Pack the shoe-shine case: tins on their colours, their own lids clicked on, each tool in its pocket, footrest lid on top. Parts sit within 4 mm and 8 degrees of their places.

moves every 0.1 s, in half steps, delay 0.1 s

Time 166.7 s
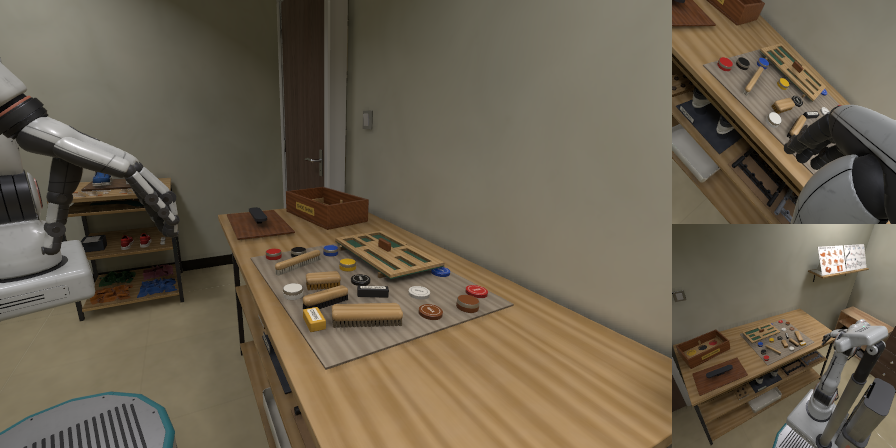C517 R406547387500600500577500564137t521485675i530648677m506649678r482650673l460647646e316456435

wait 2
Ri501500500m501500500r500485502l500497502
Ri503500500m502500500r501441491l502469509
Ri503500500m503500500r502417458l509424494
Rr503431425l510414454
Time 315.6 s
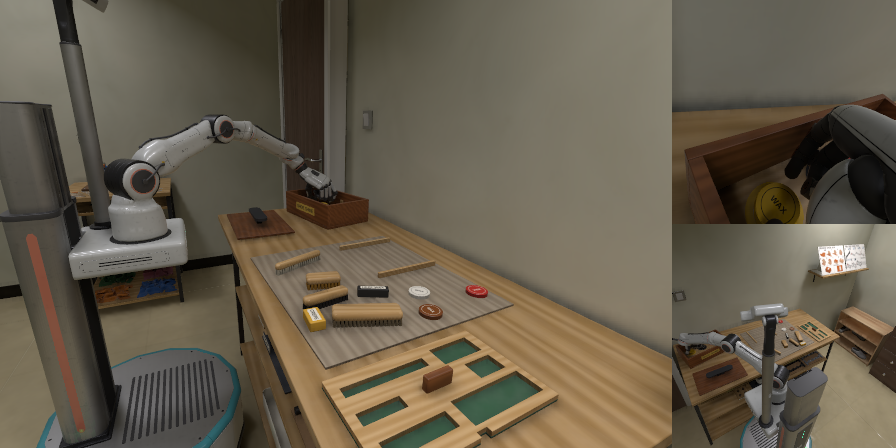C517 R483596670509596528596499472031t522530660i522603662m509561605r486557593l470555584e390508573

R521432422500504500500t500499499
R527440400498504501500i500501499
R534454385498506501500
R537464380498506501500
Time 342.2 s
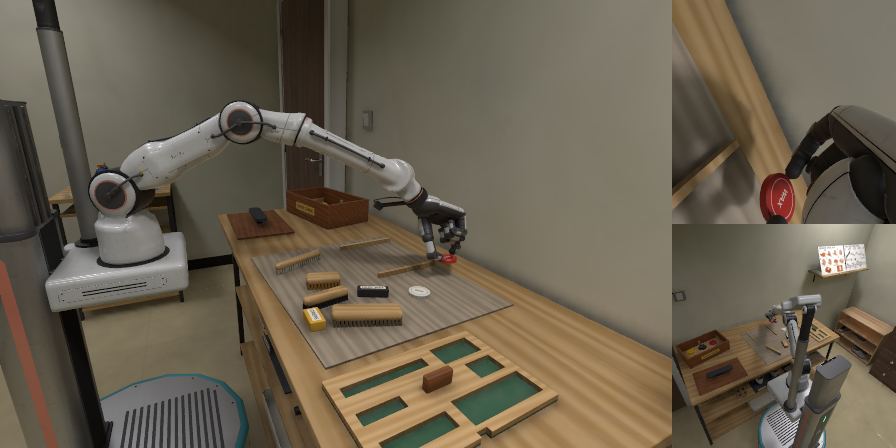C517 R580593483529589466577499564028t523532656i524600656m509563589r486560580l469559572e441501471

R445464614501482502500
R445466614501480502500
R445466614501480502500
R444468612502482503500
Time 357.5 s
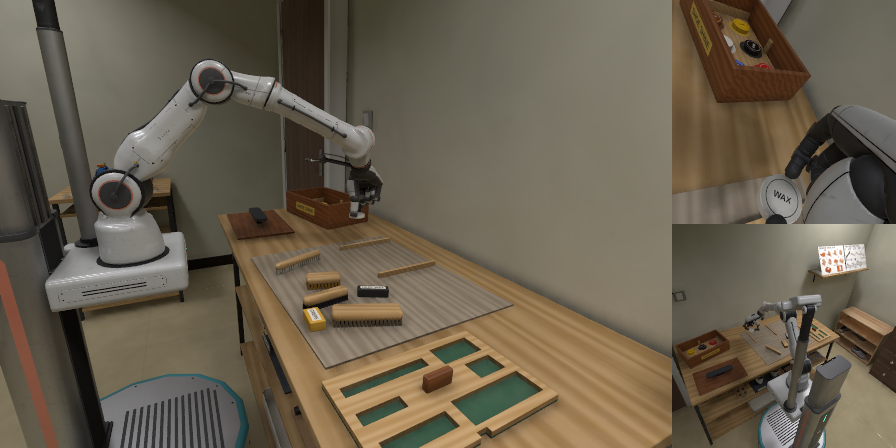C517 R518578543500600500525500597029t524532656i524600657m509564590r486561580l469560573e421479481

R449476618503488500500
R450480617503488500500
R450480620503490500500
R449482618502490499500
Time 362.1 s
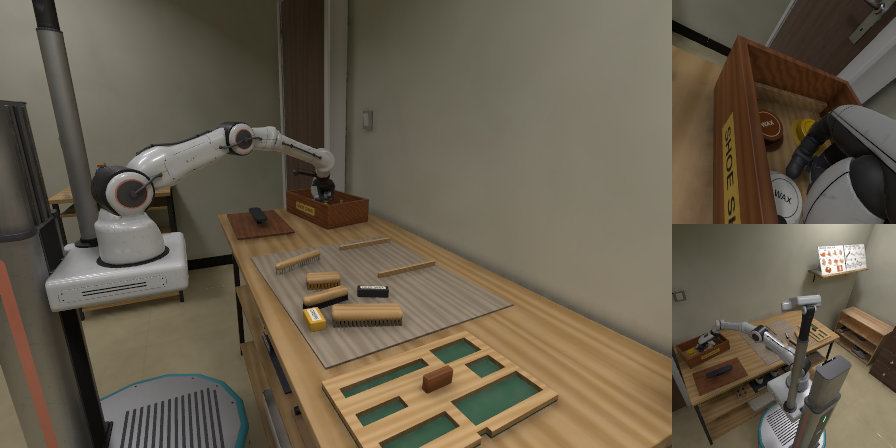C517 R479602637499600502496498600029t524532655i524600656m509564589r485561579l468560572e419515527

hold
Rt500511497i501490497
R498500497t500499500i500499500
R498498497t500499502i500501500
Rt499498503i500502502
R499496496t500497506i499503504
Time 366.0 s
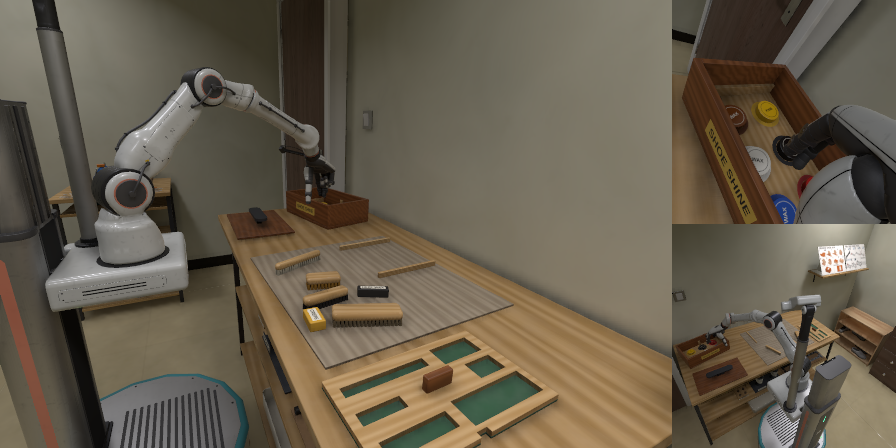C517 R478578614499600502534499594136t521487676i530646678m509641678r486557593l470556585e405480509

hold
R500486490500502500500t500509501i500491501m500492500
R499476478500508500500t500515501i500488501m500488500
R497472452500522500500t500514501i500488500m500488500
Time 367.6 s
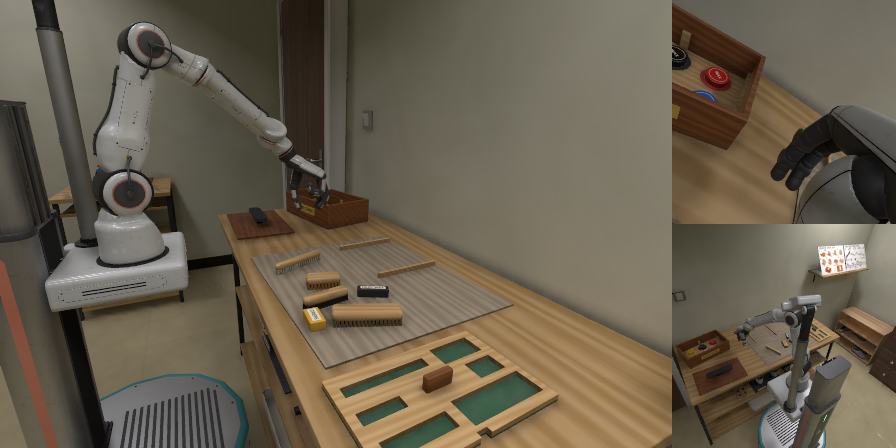C517 R475575559500600503595499531047t522530677i533598678m509599678r486557593l470556585e381459480

R495516394496550501500t500503499m500497499l500500499
R495518394496550501500t501511497i499490498m500491498r500500497l500500497
R496520395496548501500t499500500i500499500m500499500r500500501l500499500
R497522392496550501500t500508499i500497499m500498499r500500499l501500499
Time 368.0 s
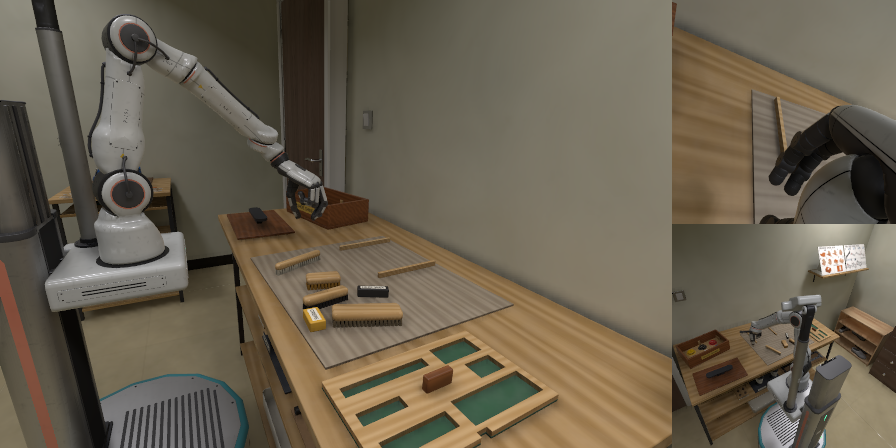C517 R474579536501600503600499494031t522539676i533591678m509592677r486557593l469556584e376457475

R495522394496550501500t499497501i501503501m500503501r500500502l501500501
R495524394496550501500t500501500i500499500m500499500
R495528396496548501500t500497501i500502501m500501501l500500501
R496530405496546501500
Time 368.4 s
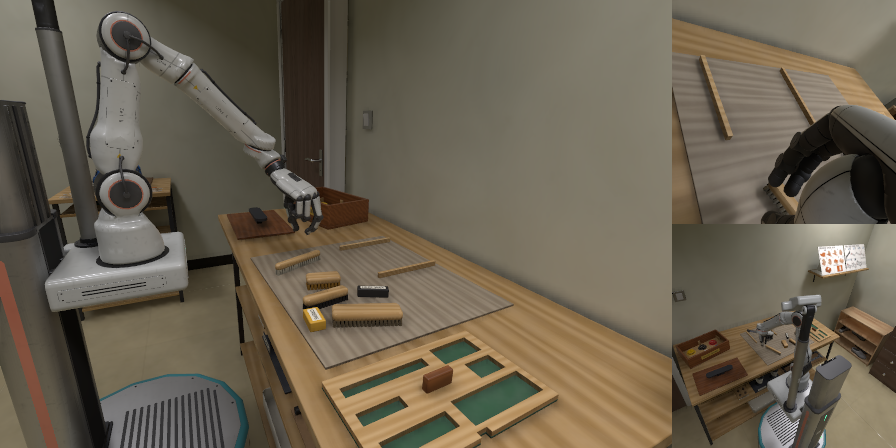C517 R474584513501600502591500458028t521542676i534591678m509591677r486557593l470556584e375457472

R497532420497538500500
R499530438497528500500
R497526460496518501500
R497520480497510500500
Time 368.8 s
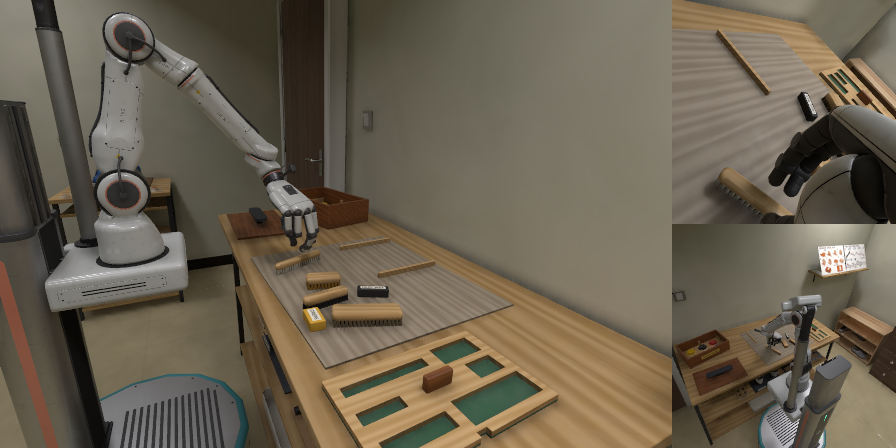C517 R473590496501600502575500434030t521541677i533592678m509592678r486557594l469556584e378457473

R500510493
R500502497
R499500498498500501500
hold
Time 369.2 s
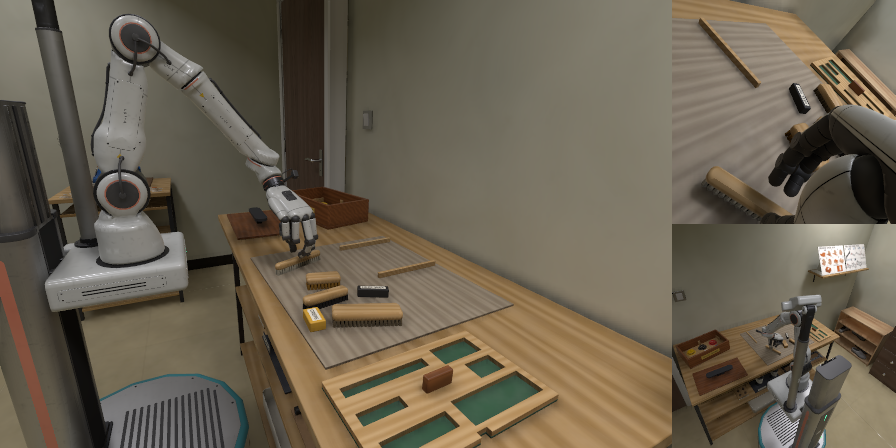C517 R473593493501600501572500431030t521541677i533592678m509592678r486557594l469556585e381458474

hold
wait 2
R500500500
hold
R500500500
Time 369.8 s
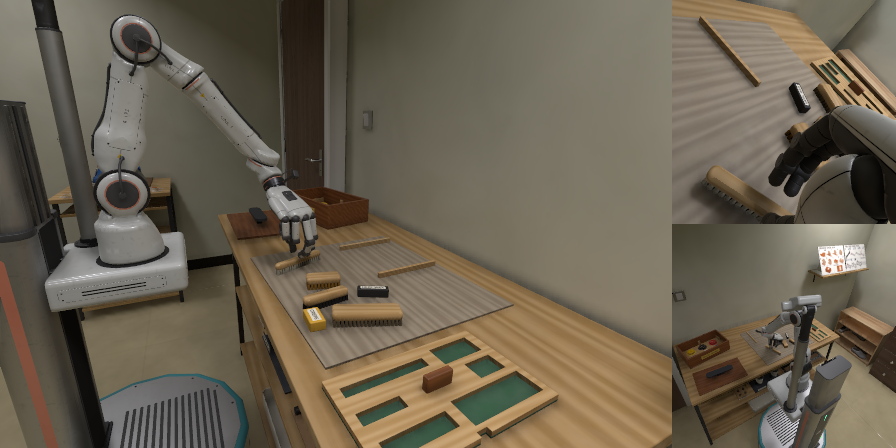C517 R473593493501600500572500431030t521541677i533592678m509592678r486557594l469556585e381458474

hold
hold
R499512498
R499524498502502499500
R499530498
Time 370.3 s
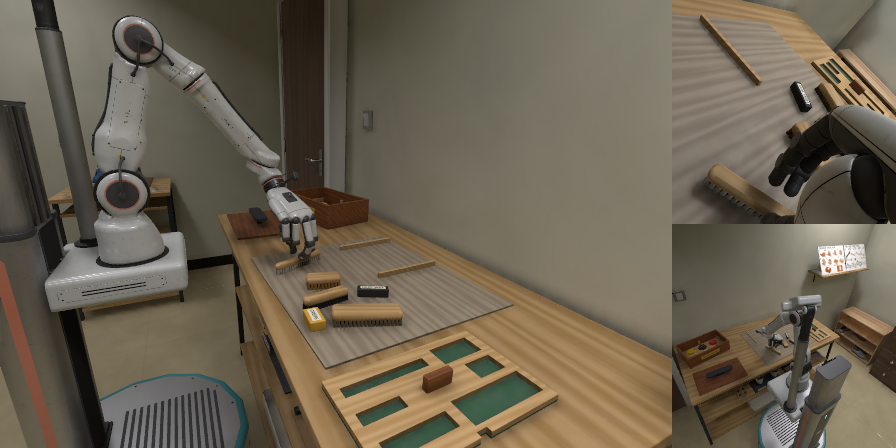C517 R473596493501600500572500431030t521541677i533592678m509592678r486557594l469556585e382458475

R499524498
R499514498
R500504500500500500500
hold
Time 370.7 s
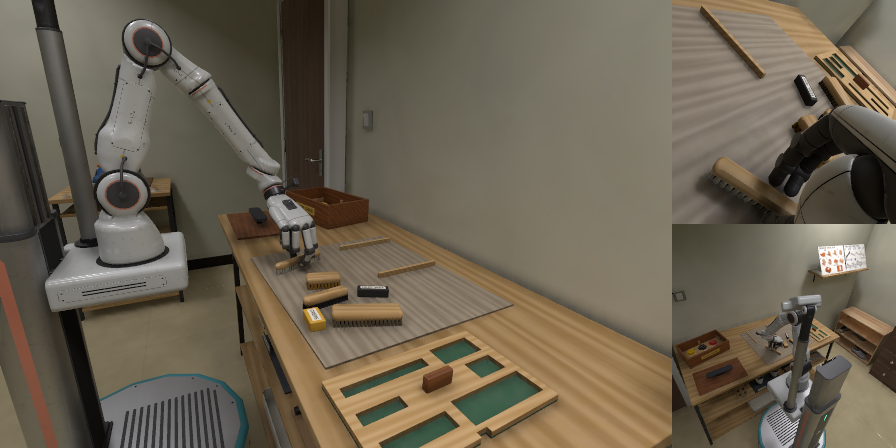C517 R473600493501600501572500430030t521541677i533592678m509592678r486557594l469556585e385459477

R499498498
hold
hold
Rt500505500i500494500m500495500
hold
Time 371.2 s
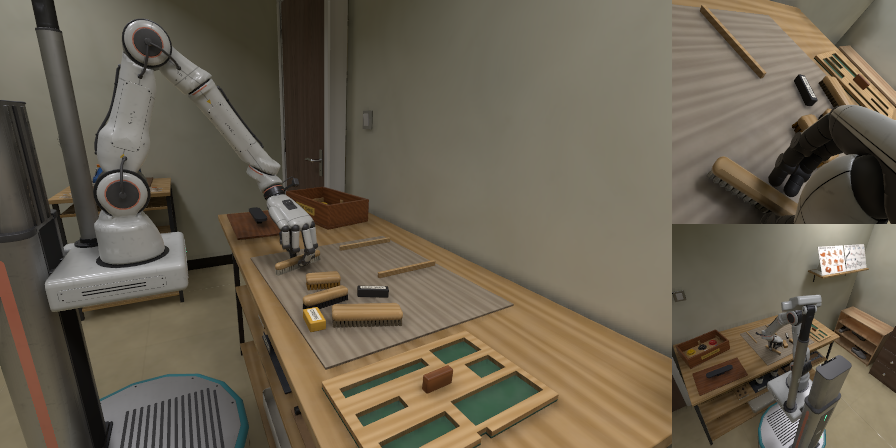C517 R473600493501600501572500430030t521541677i533592678m509592678r486557594l469556585e386459477

Rt500505500i500494500m500495500
Rt500504500i500494500m500495500
Rt500504500i500494500m500495500
Rt500499500i500499499m500499500
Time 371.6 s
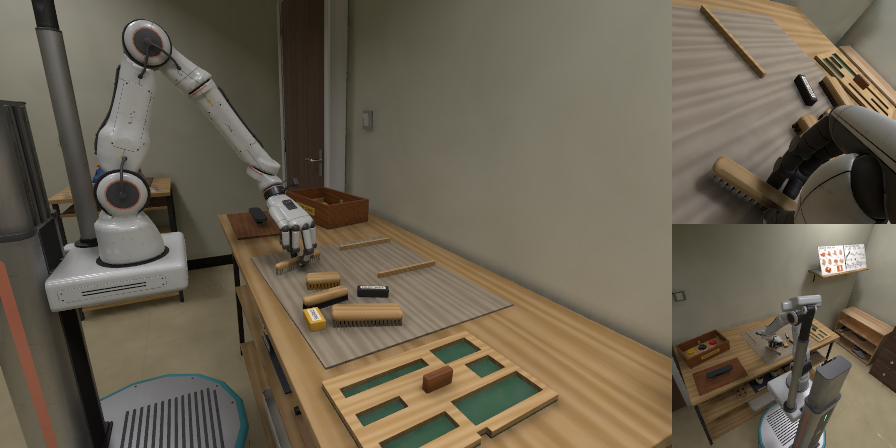C517 R473600493501600501572500430018t522546677i534585679m509586678r486557594l469556585e386459477

Rt500507498i499496498m500498498r500500499l501500499
Rt501515495i499493497m500495497r500500496l501500496
Rt502520493i499491497m500492496
Rt502519494r500500496l501501496
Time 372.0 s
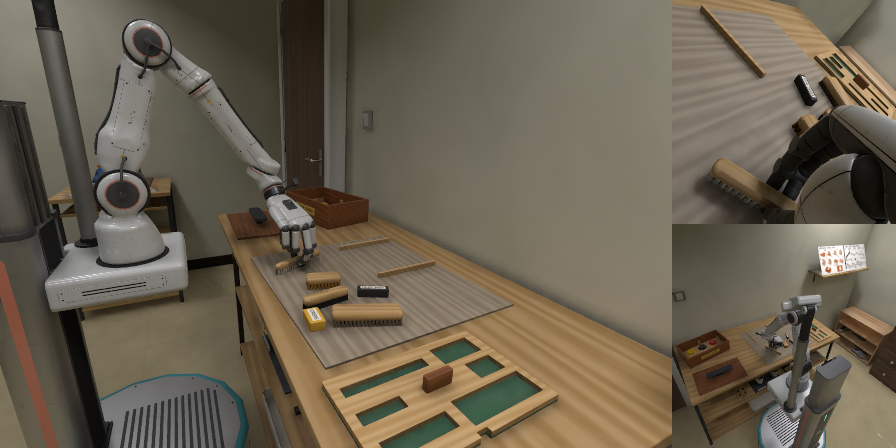C517 R473600493501600501572500430016t521547676i534583678m509584677r486557592l470556583e386459477

Ri498490497r500500496l501501496
Rt502517495r500501496
Rr500501496l500501497
Rr500501496l500501497
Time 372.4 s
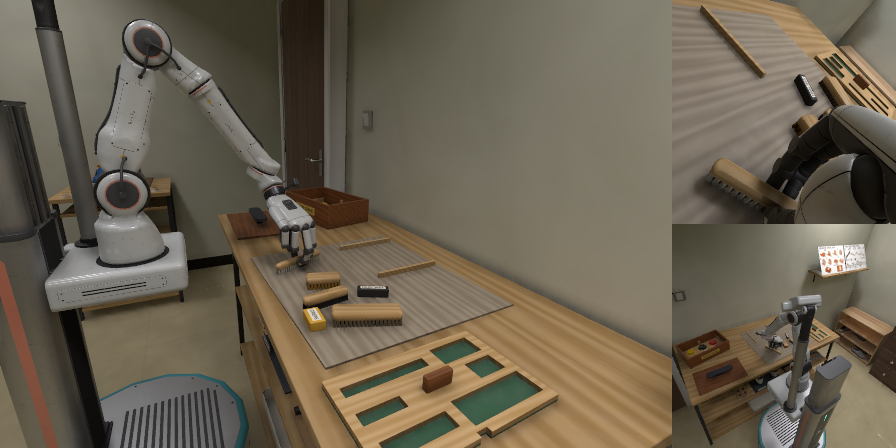C517 R473600493501600501572500430015t521548676i534583678m509584677r486557587l470557578e386459477

hold
R500490497r500501496l500501497
R502476493
R510462477500502500500
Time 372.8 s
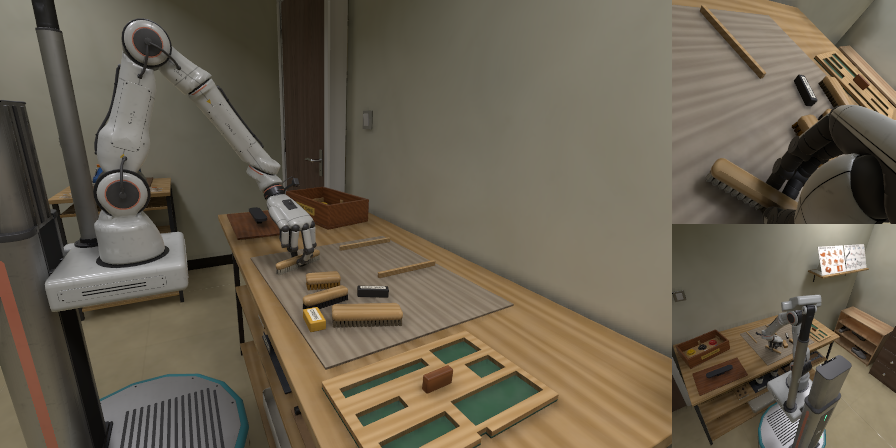C517 R473599493501600500572500430015t521548676i534583678m509584677r486558582l470558575e385459477

R520454453500504500500r499502498l500501499
R529454426500506500500
R540458400500510500500
R546468388500510500500
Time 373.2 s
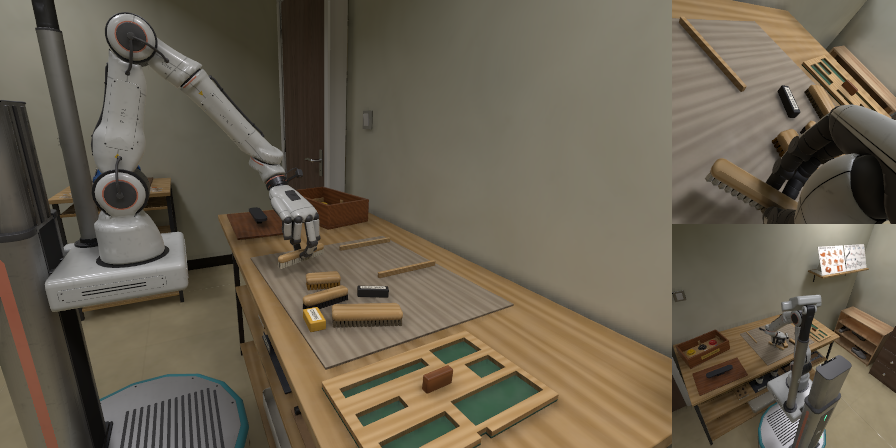C517 R477590483501600501570500429015t521548676i534583678m509584677r486560580l469559573e380457471

R549478386499510498500
R550486383497512500500
R548492381497512500500
R548496381498512497500
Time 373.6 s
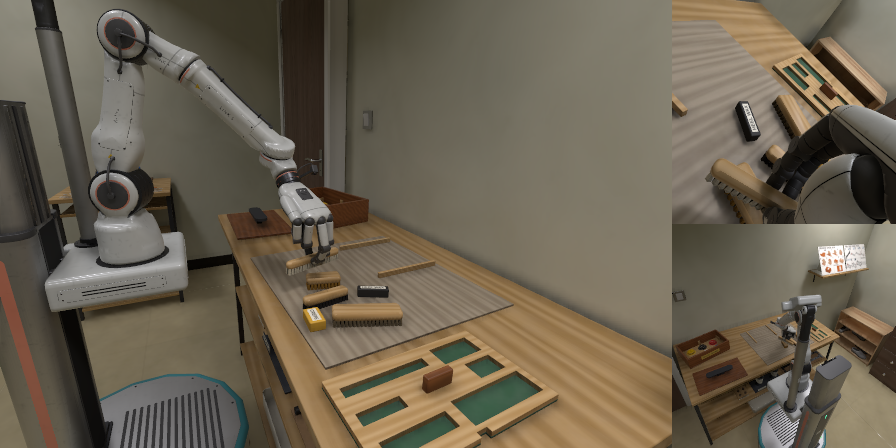C517 R488585458500600502564501423015t521548676i534583678m509584677r486560580l469560572e382458467

R550498380498510497500
R551500382496510498500
R550502383496512498500
R548506381496512498500
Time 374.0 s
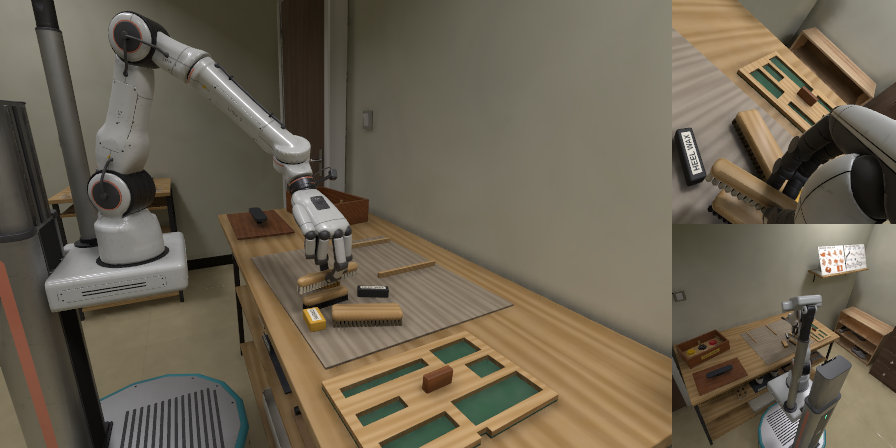C517 R499585432500600502558502419015t521548676i534583678m509584677r486560580l469560572e392460462

R548510381496512498500
R550512383496512498500
R550514383498510497500
R548518384498510497500
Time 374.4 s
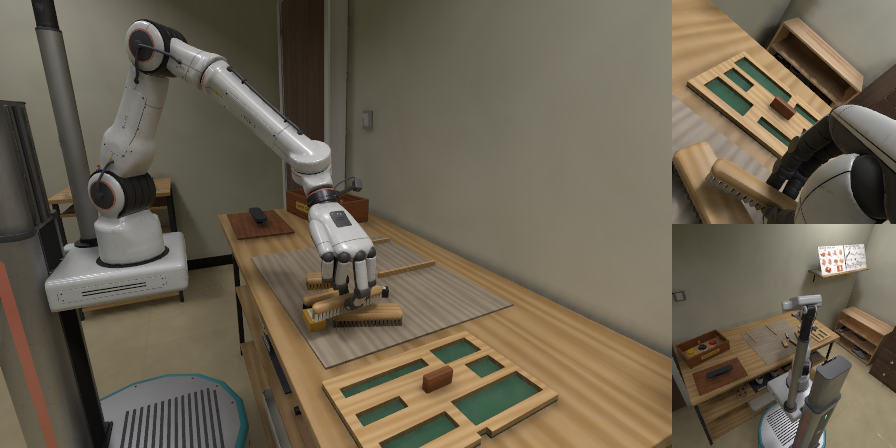C517 R510587406499600501551501414015t521548676i534583678m509584677r486560580l469560572e405466453

R546522388496510498500
R543524400496510498500t503518495r500502499
R534526419496508498500
R524526445498506497500
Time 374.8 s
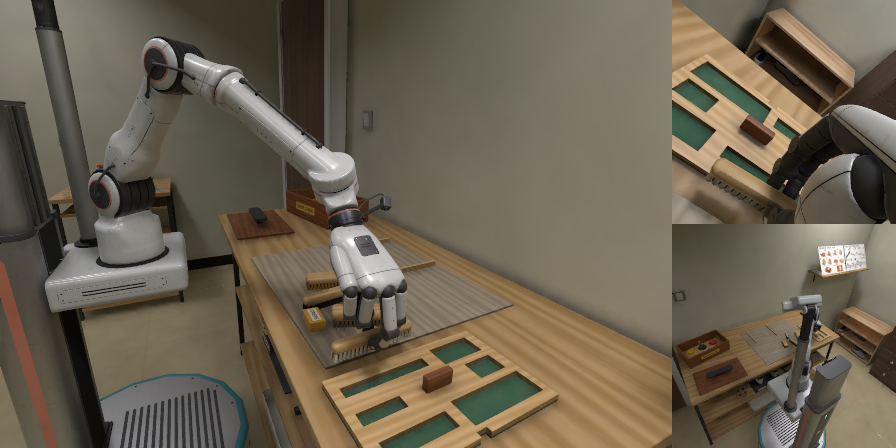C517 R520591381499600501545502410015t522548676i534583678m509584677r486560579l469560572e417477442

R513522470
R504514489
R502506499496500498500
hold
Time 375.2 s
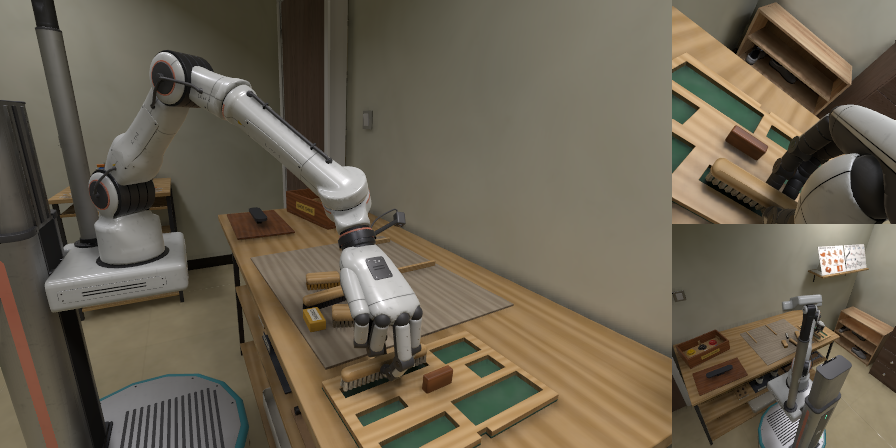C517 R523596373500600501542501409015t522548676i534583678m509584677r486561579l469560572e422482438

hold
hold
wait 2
R498496504
hold
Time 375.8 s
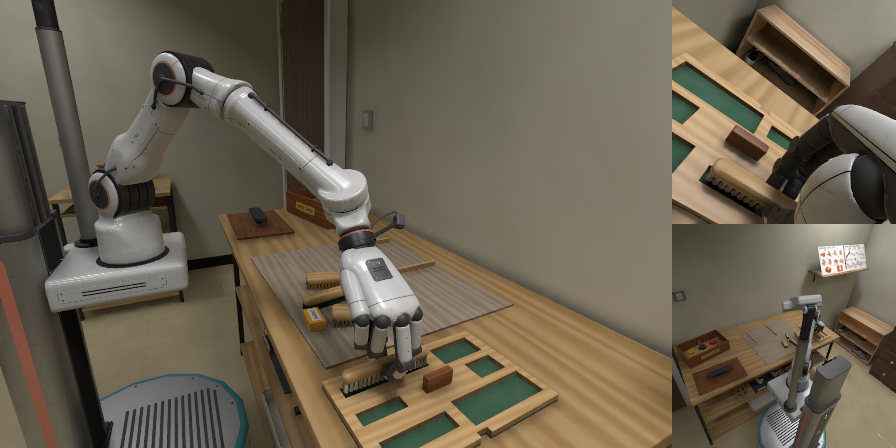C517 R523597373500600500542500409015t522548676i534583678m509584677r486561579l469560572e422482438

hold
hold
R498502501500500497500
R497508500
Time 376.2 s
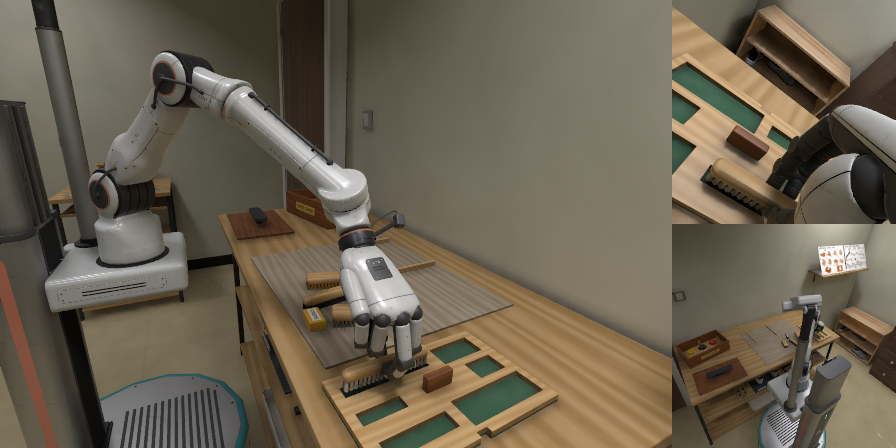C517 R523597373500600500542500409015t522548676i534583678m509584677r486561579l469560572e422482438

R497514500
R498518501
R498512501
hold
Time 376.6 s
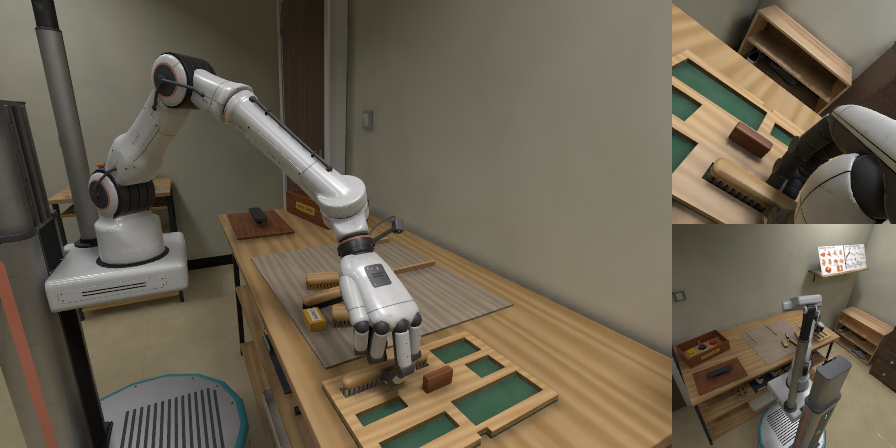C517 R524600373501600500542499409015t522548676i534583678m509584677r486561579l469560572e423483438

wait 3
Rt502509498i499495499m499496499
R498496501t499500500i500499500m500499500
Rt500499500i500501500m500501500
Rt500499500i500502500m500502500
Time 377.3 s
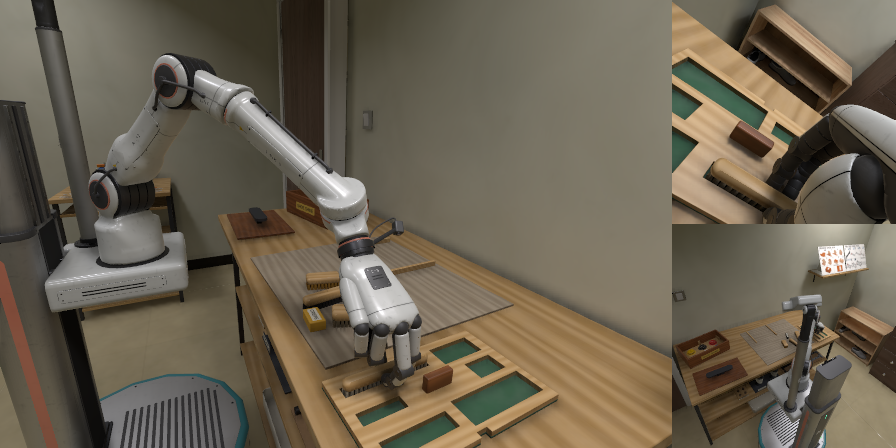C517 R524600373502600500542499409017t522546677i534584679m509585678r486561579l469560572e423484438

Rt500499500i500503500m500503500
Rt500498500i500503500m500503500
Rt500496500i500506500m500504500r500498505l501497503
Rl500498504
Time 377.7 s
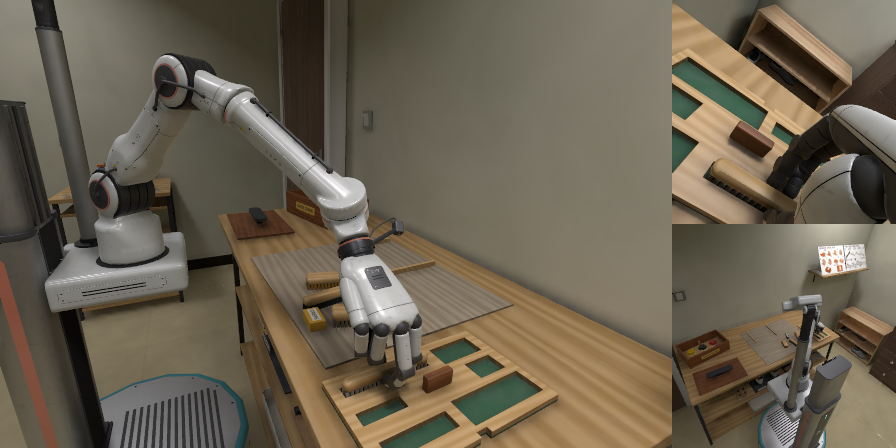C517 R524600373501600500542499409023t521544677i534587679m509588678r486561579l469560572e423484438

Rt500499500r500497510l501497508
R497496502m500501500r500499506l500500505
R497482502r500500505l501500503
R498468507500502500500r500500503l501500502
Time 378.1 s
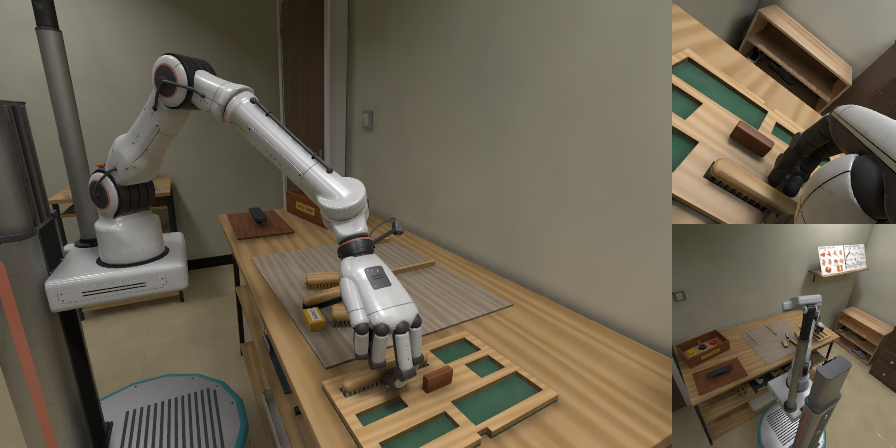C517 R523600373501600500542499409028t521542677i534592679m509591678r486558589l469557580e423483438

R492458526500504500500r500500503l500500502
R487458550500506500500r500500503l500500502
R483468570500510500500i500499499r500499502l500500502
R480480577501510502500
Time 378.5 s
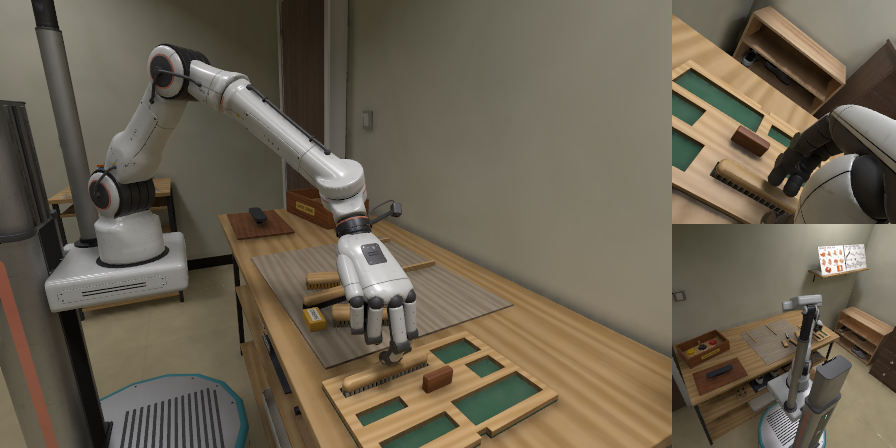C517 R522592381502600500539499408028t521542677i534592679m509591678r486558592l469557582e420479442

R484490559500508503500r500499501l501499501
R490494537500506503500l501499501
R494498519
hold
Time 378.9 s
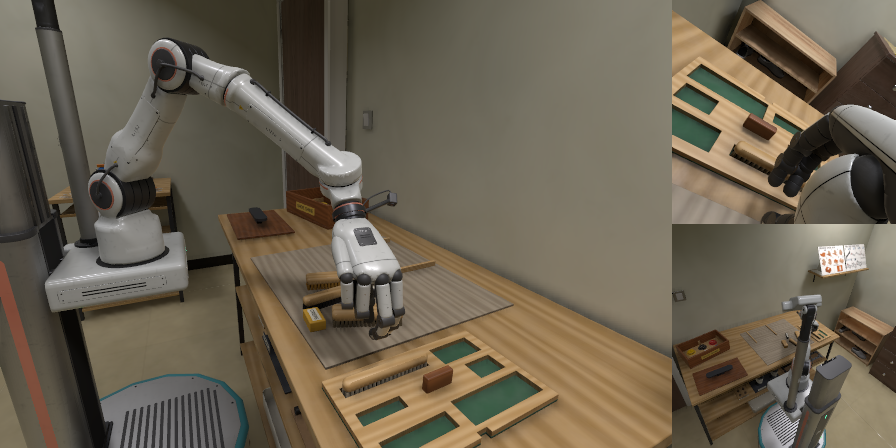C517 R519590392501600499533499406027t521542677i534590678m509591678r486557594l470556584e417475448

hold
hold
B500496500
B499485500
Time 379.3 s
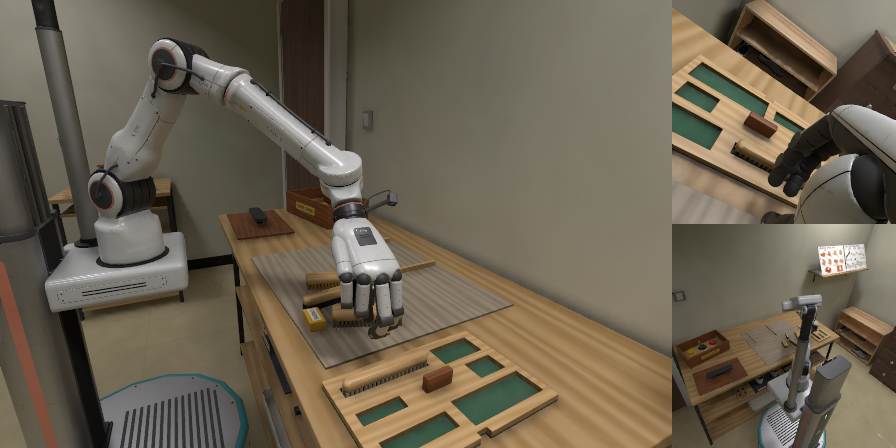C517 R519590392501600500533499406027t521542677i534591678m509591678r486557594l470555584e417475448

B499469500
B498455500
B498449500
B498449500
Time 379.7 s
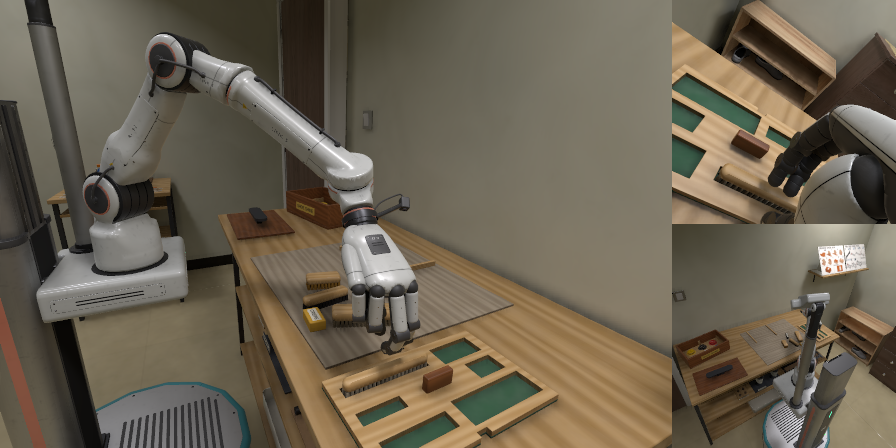C517 R525590378501600499533499406027t521542677i534591678m509591678r486557594l470555584e421475437

B498455500
B498467500
B499482500
hold
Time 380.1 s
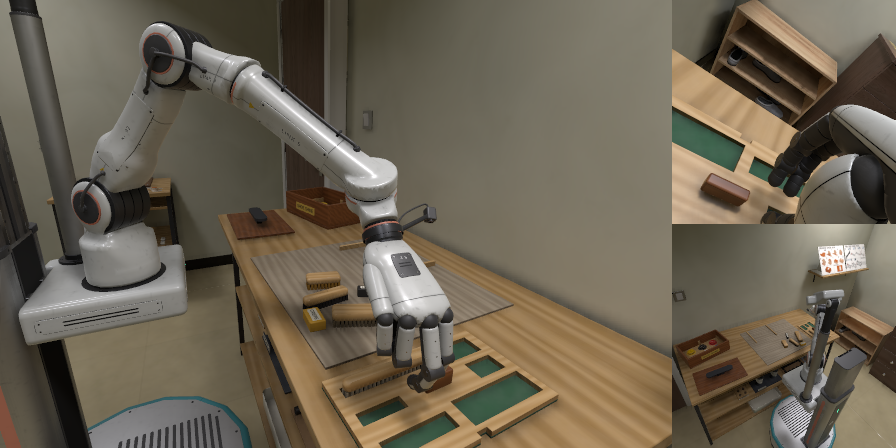C517 R532590361501600500533500406028t521542677i534591678m509591678r486557594l470555584e429475419

hold
hold
hold
hold
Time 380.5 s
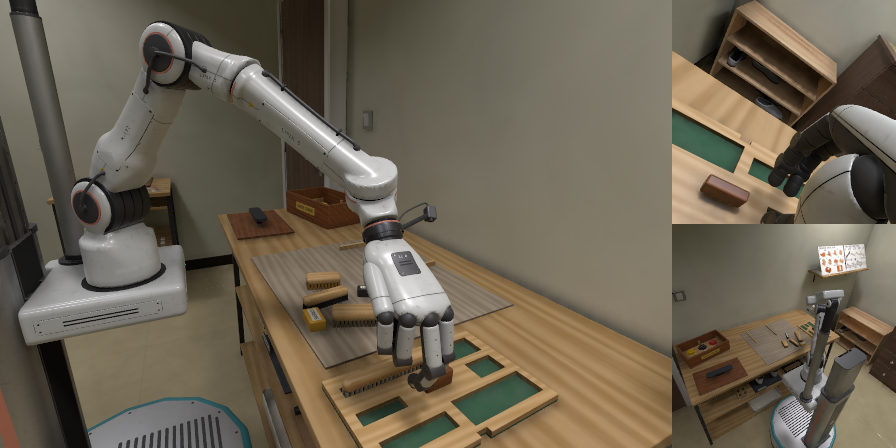C517 R532590362501600500533499406028t521542677i534591678m509591678r486557594l470555584e429475418

hold
hold
R495496516500502500500t500496500i500504500m500503500
R489494536500504500500t500491500i500509500m500509500
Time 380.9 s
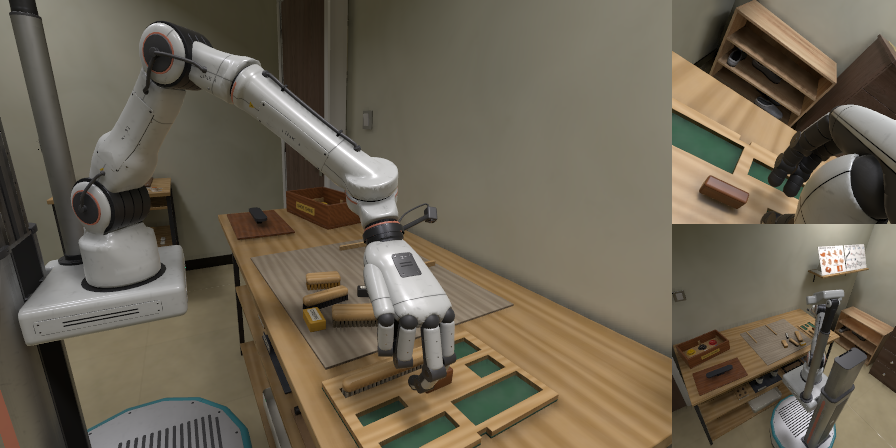C517 R532590362501600500533500406028t521542677i534591678m509591678r486557594l470555584e429475418

R484490565500508500500t500486500i500514500m500514500
R478488587500514500500t500488500i500511500
R476488601500514500500t500493500
R475492604500514500500m500502500
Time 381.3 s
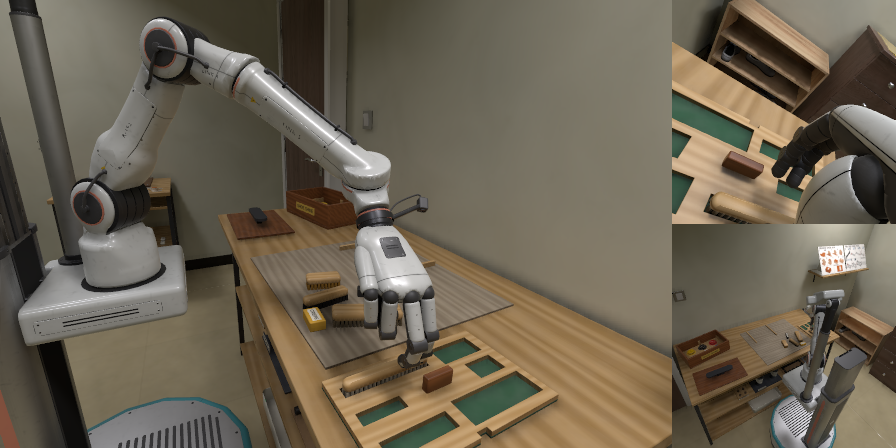C517 R528588377502600500526499403056t521528677i534605678m509605678r486557594l470555584e427472424

R475494606501514502500
R474496605501516502500
R474500605501516502500
R476506601502514503500
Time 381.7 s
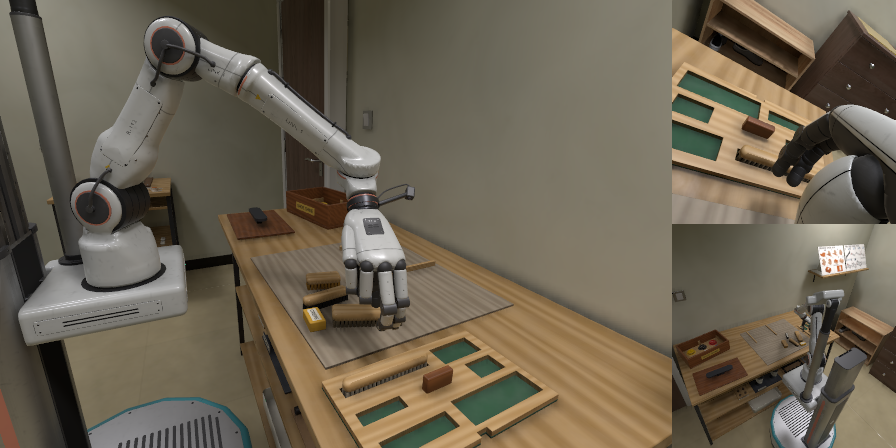C517 R523587400502600499515498401058t521527677i534606678m509606678r486557594l470555584e424469433

R480514590502512503500
R483522570501510502500
R488524544
R494520519503502500500
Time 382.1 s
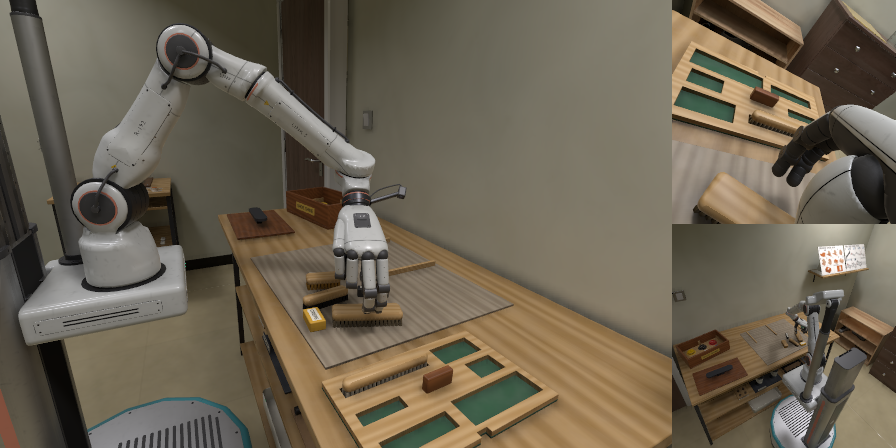C517 R519591418502600498506498400058t521527677i534606678m509606678r486557594l470555584e425470440

R496512505
hold
hold
hold
hold
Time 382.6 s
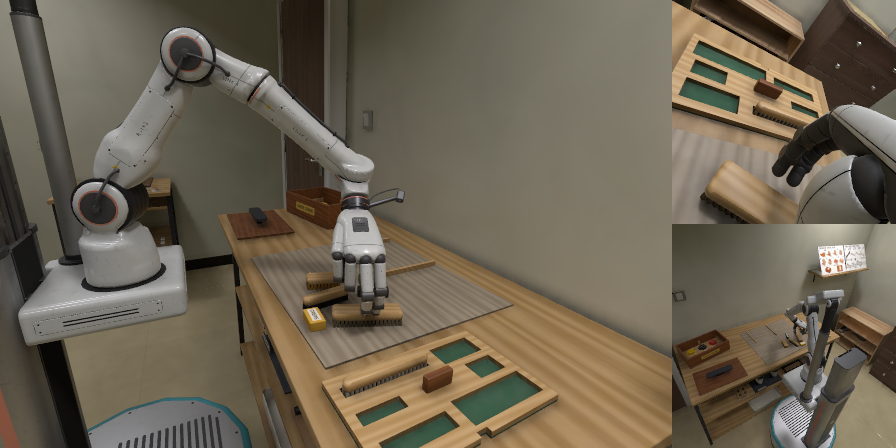C517 R519593419501600499506499400058t521527677i534606678m509606678r486557594l470555584e426471441

hold
R499498498
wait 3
R498514497
R496530495501500502500
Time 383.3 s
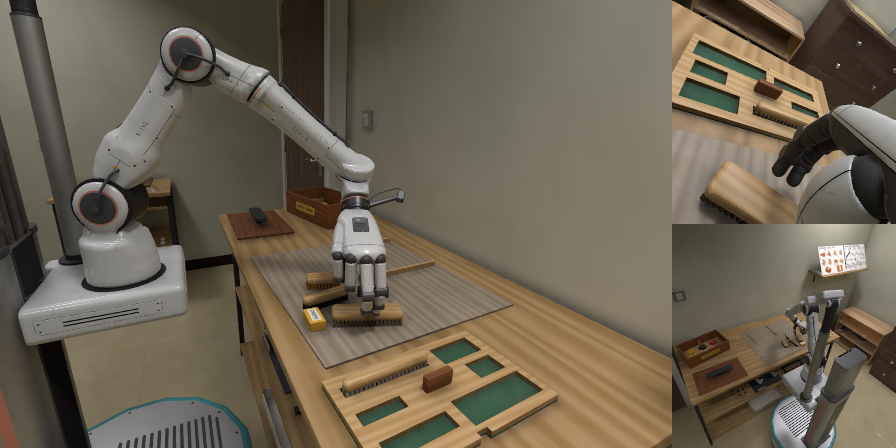C517 R519593419502600499506499400058t521527677i534606678m509606678r486557594l470555584e426471441

R498532497
R499524498
R497514500
hold
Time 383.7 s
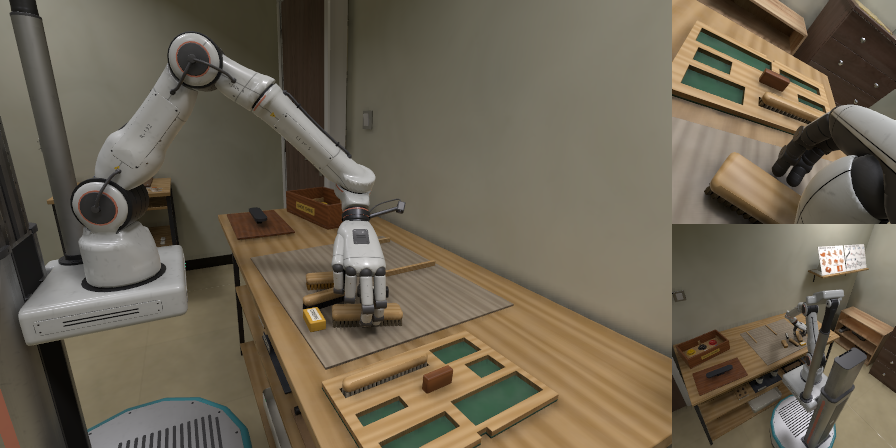C517 R519600419500600500506500400058t521527677i534606678m509606678r486557594l470555584e430474441

hold
Rt500504500i500498500m500497500
Rt500506500i500496500m500495500
Rt500506500m500495500
Rt500505500i500496500m500495500
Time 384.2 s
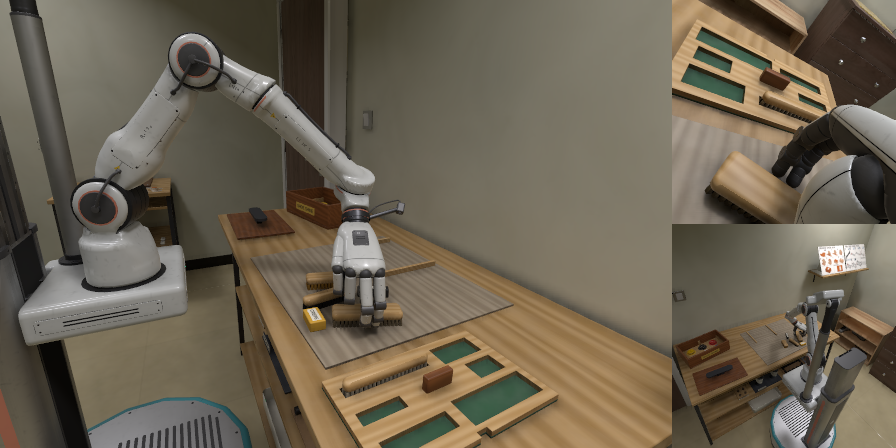C517 R519600419501600500506500400053t521530677i534604678m509603678r486557594l470555584e430474441

Rt500505500i500496500m500495500
Rt500499500m500499500
Rt500501499i500501500
Rt500509498i499498500m500496499r500500498l500500499
Rt501517497i499495499m500493498r500500496l500500496
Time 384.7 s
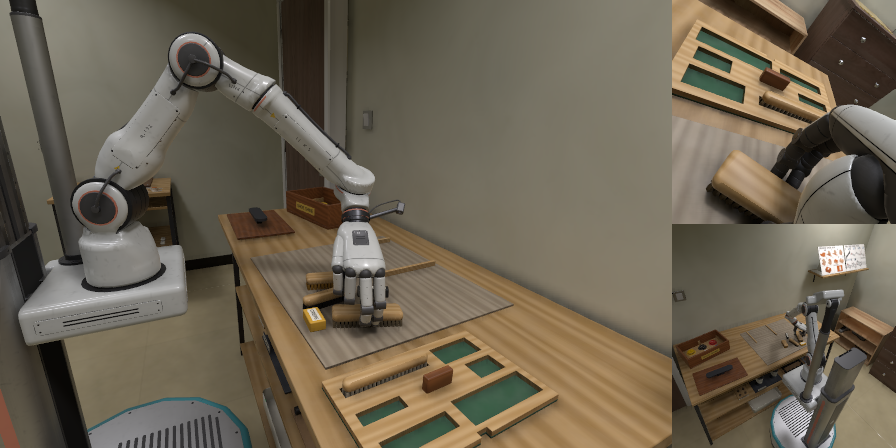C517 R519600419501600500506500400047t521532677i534600678m509600678r486557594l470555584e430474441

Rt501520496i499491498m499490497r500500496l501501496
Rr500500496l501501496
Ri499491498m499489497r500500496l501501496
Rr500500496
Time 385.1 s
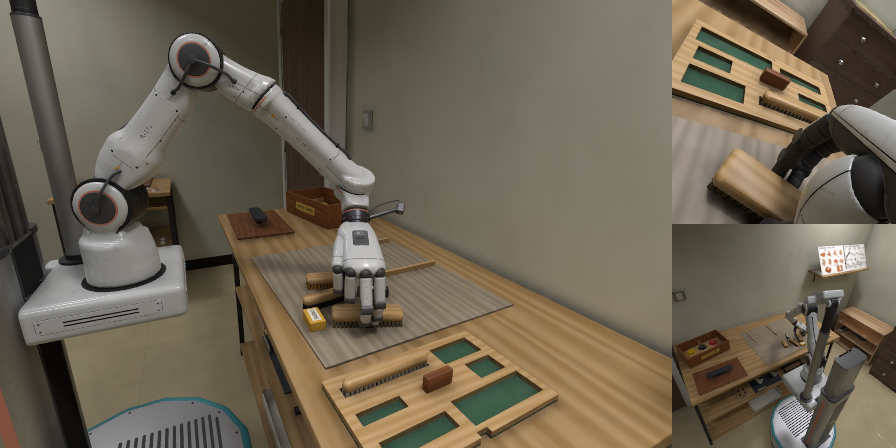C517 R519600419501600500506500400043t521535676i534599678m509599678r486557589l470556580e430474441

Rm500490497r500501496l500501497
Rr499501496l500501497
R499496498
R502484496r499501496l500501497
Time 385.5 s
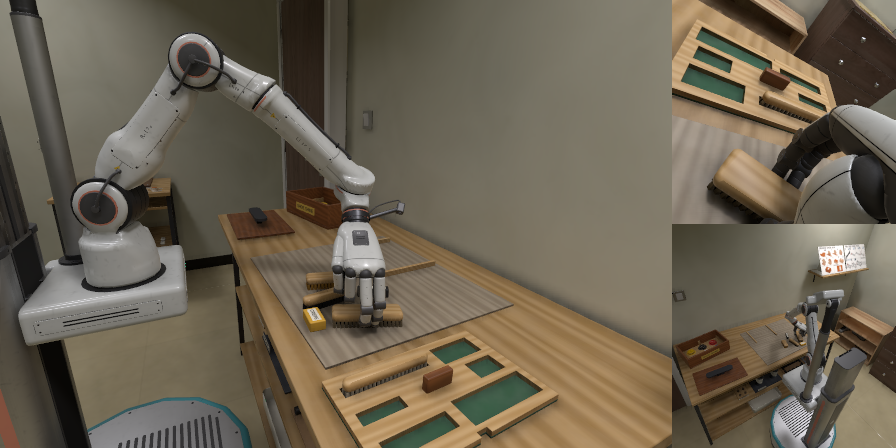C517 R519600419501600500506500400043t521535677i534599678m509599678r486558584l470558576e430474441

R507468490500498500500
R522452473500494500500
R538446454500490500500r500502499l500501499
R550448440500488500500
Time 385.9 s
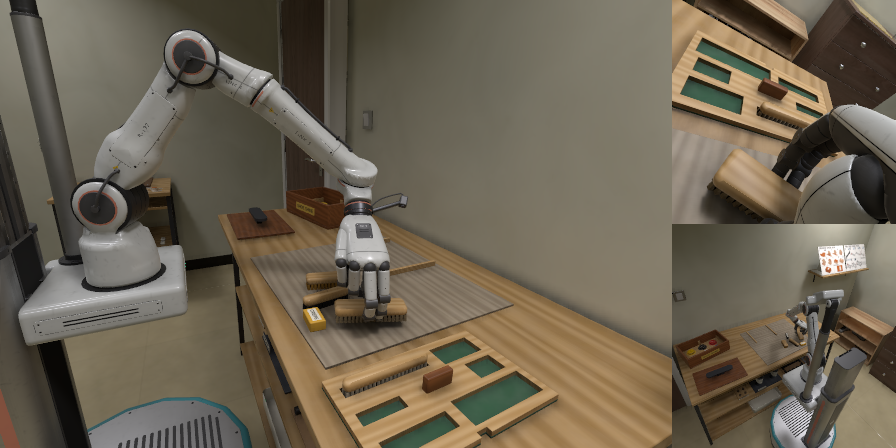C517 R521594416501600500508500400043t521535677i534599678m509599678r486558581l469559573e428472439

R557452432500486500500
R560460430499484498500r500502499
R560468427500484497500
R562474426500484497500
